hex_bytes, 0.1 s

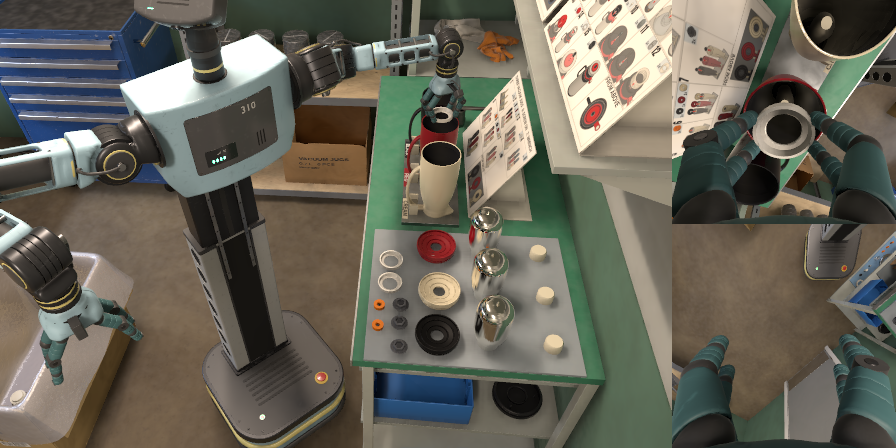R -424 788 494, 0 100 0, 81 0 58, 112, tips 19 -66 131, 19 66 131, -19 66 131, -19 -66 131. L 271 1009 1408, 0 100 0, -94 0 -33, 52, tips 19 34 130, 19 -34 131, -19 -34 131, -19 34 131. Base. Camera 1284, -3 72 69, 100 4 0

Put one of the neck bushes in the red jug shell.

8008008008008008000008008008008008008008008008008008008007F0803836800800800AB6800800800800800800800800800800800800800800800
